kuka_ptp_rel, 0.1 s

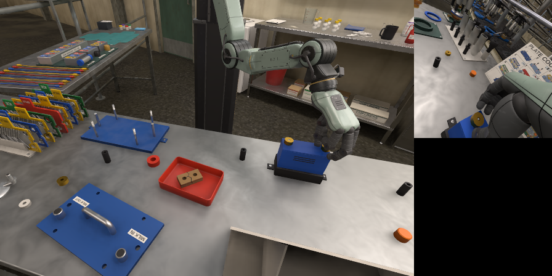R joints -43 22 89 -6 -75 10, 551 441 129, 0 0 -100, 84 55 0, 35, tips 17 29 149, 31 83 150, 8 84 150, -13 49 79. Torso joints 715. Camera 1079 192 518, -77 -16 -62, -21 98 2

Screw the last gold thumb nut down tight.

PTP_REL {A1 -0.06, A2 -0.12, A3 0.20, A4 -0.04, A5 -0.08, A6 0.05}
GRIP(37.4)
SET_thumb({thumb_x 1.3, thumb_y -0.3, thumb_z -0.3})
